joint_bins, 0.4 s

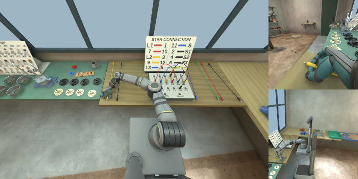R joints 1 100 83 62 -37 70 -30, 343 385 -2, -72 -2 -69, -2 100 0, 4, tips 16 23 90, 16 44 90, 5 37 62. Torso joints 526. Base. Head 0 57. Camera 9 159 665, 54 0 -84, 0 -100 0

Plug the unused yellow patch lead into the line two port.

130 124 129 132 129 128 131 0 128 132 126 129 125 126 128 128 126 128 128 128 128 128 128
